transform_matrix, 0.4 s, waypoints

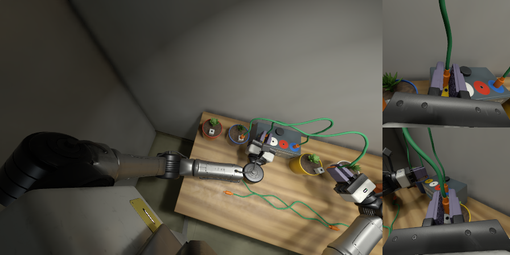R 617 -307 172, 19 98 -1, 98 -19 0, 13. L 554 -50 151, 96 28 0, 28 -96 0, 13. Head 45 69. Camera 200 39 730, 26 26 -93, 71 -71 0
right matrix: -0.003 0.981 0.192 0.617 0.008 -0.192 0.981 -0.307 1.000 0.005 -0.007 0.172; gripper: 0.013
left matrix: 0.000 0.285 0.959 0.554 0.000 -0.959 0.285 -0.050 1.000 -0.001 0.000 0.151; gripper: 0.013
head: 0.786 1.201

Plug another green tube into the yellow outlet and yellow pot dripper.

right matrix: 0.000 0.982 0.190 0.619 -0.002 -0.190 0.982 -0.305 1.000 0.000 0.002 0.171; gripper: 0.000
left matrix: -0.001 0.321 0.947 0.556 -0.001 -0.947 0.321 -0.050 1.000 -0.001 0.001 0.151; gripper: 0.000
